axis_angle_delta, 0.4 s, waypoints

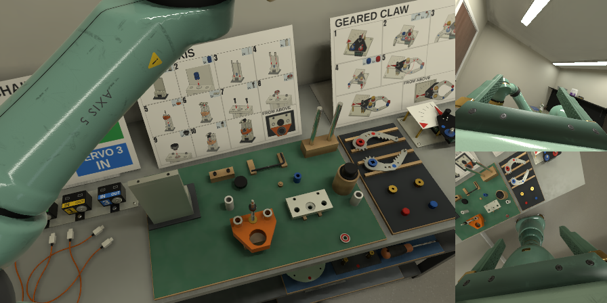R 401 -92 427, 0 0 -100, 0 -100 0, 110. L 353 152 703, -11 -91 41, -96 20 18, 110. Base. Camera 137 304 737, 58 5 -82, -2 -100 -7

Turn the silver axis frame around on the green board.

right position: -0.1 0.0 0.1; rotation: 0.09 -0.98 -0.17 0.1
left position: 10.1 6.8 0.0; rotation: -0.39 0.92 -0.02 56.2
base: 0.0 0.0 0.0
